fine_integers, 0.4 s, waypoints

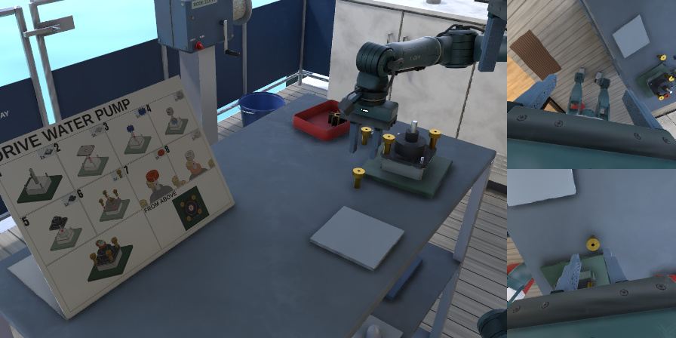R 528 -269 960, -1 -1 -100, 78 -62 0, 38. L 473 89 1267, 0 0 -100, 0 -100 0, 110. Base. Camera 860 672 1510, -8 -85 -53, -100 9 1
52827,-26929,95968,28287,13615,-177,3758,47256,8930,126742,31415,-2,4,11000,0,0,0

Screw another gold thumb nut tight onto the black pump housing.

53190,-26964,90655,27074,15783,-61,3758,47229,8907,126748,31415,0,0,11000,0,7,-1
